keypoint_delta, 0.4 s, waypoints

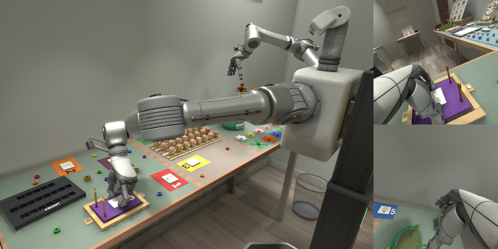R 290 251 1464, 0 100 0, -31 0 95, 104, tips 9 -10 133, 25 112 135, 7 113 135, -11 113 131. L -204 540 673, -19 96 -21, -72 1 70, 23, tips 15 -22 122, 18 -75 124, 7 -48 68, -11 -47 60. Base. Camera 569, 2 36 93, 100 -5 0

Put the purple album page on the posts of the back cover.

R500500500501500500500500500 L500505500511500491490500511t503490498i502510497m500501501r500500500 B500499500
